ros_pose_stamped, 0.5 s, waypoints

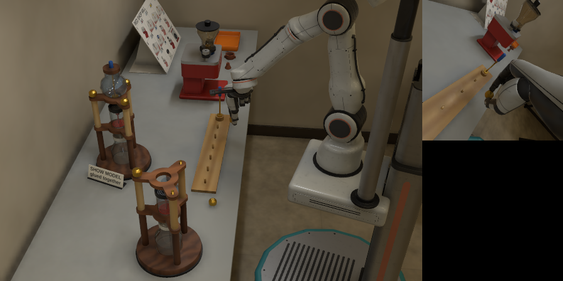R 506 -145 101, -4 -5 -100, 53 -85 2, 11, tips 21 44 176, 22 87 178, 9 64 90, -15 61 80, -31 59 73. Base. Camera -103 1466 1244, 32 -74 -59, -92 -40 -1
pose: {position: {x: 0.5064, y: -0.1453, z: 0.1013}, orientation: {x: 0.961, y: 0.275, z: -0.024, w: 0.017}}
gripper: {position: 0.0108}
thumb: {thumb_x: 0.0214, thumb_y: 0.0435, thumb_z: 0.1764}
index: {index_x: 0.0219, index_y: 0.0875, index_z: 0.1782}
middle: {middle_x: 0.0093, middle_y: 0.0639, middle_z: 0.0903}
ring: {ring_x: -0.0146, ring_y: 0.0606, ring_z: 0.0803}
little: {little_x: -0.0312, little_y: 0.0592, little_z: 0.0732}
base: {forward: 0.0000, left: 0.0000, turn_left: 0.000}

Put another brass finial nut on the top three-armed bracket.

pose: {position: {x: 0.4965, y: -0.0323, z: 0.1550}, orientation: {x: 0.917, y: 0.397, z: -0.042, w: 0.016}}
gripper: {position: 0.0000}
thumb: {thumb_x: 0.0224, thumb_y: 0.0545, thumb_z: 0.1734}
index: {index_x: 0.0238, index_y: 0.0765, index_z: 0.1752}
middle: {middle_x: 0.0091, middle_y: 0.0638, middle_z: 0.0905}
ring: {ring_x: -0.0142, ring_y: 0.0603, ring_z: 0.0794}
little: {little_x: -0.0304, little_y: 0.0590, little_z: 0.0726}
base: {forward: 0.0000, left: 0.0001, turn_left: 0.000}
